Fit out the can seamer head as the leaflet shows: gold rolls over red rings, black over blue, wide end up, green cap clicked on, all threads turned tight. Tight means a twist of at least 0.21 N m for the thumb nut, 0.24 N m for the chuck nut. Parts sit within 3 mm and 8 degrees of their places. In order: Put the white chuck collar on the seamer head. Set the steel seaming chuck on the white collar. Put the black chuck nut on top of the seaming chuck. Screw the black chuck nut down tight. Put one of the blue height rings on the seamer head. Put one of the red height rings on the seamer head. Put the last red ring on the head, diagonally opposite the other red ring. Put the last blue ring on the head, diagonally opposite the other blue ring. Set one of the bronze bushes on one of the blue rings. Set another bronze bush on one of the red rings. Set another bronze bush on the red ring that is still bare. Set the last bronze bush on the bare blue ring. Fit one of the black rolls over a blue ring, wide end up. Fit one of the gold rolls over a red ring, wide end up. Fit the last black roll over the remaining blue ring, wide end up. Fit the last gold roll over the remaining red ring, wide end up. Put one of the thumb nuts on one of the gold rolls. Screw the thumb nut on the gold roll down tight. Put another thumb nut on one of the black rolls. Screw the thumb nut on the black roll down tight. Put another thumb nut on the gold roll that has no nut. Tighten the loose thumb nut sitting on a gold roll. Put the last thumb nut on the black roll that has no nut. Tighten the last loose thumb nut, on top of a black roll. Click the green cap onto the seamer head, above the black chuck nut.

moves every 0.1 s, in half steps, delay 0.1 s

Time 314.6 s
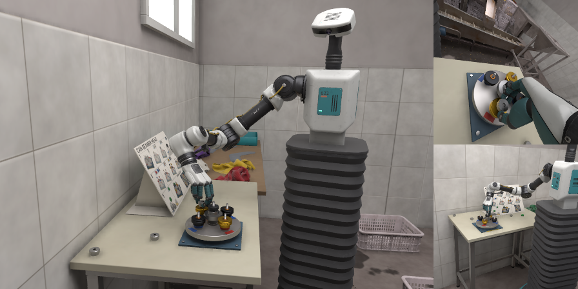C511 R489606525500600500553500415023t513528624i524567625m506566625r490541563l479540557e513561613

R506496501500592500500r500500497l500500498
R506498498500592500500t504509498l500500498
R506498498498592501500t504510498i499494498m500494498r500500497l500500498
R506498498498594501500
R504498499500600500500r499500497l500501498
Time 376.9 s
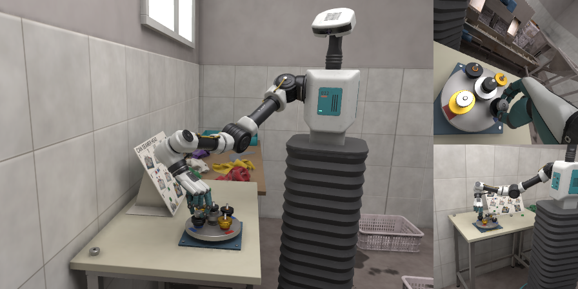C511 R487606503500600500584500446023t515528624i524567625m507565625r490540564l479539557e521559571

R504496502500592500500r500500497
R506498501500602500500t503511497m500494498l500500498
R506498501500606500500r500500497l500500498
R504498499497606500500
R504498499498608501500r500501497l500501498
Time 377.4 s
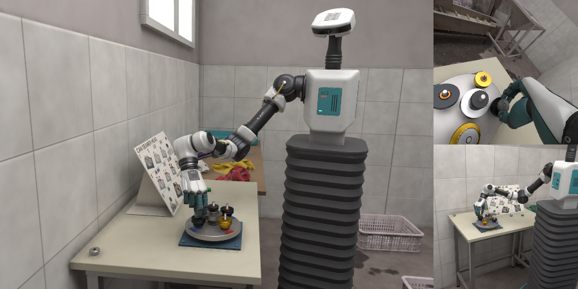C511 R487606503500600501526501403022t514529624i523567625m506566625r491540560l479540554e524570589

R504498499498610501500
R504498499500614500500
R503498497500614500500r499501499l500501499
R503498497501616502500
R503498497501622502500
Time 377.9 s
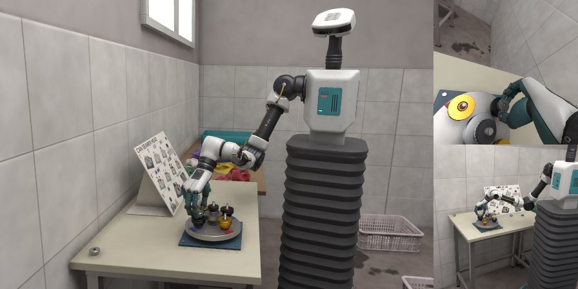C511 R487606503501600500436501423023t514528624i523566625m507565625r490541557l479541552e541581588

R502498499501626502500r500501499
R500498497501628502500
R500498497504628502500
R500498497504626502500
R502496499501614502500t503510498i500497499m500496499r500501499
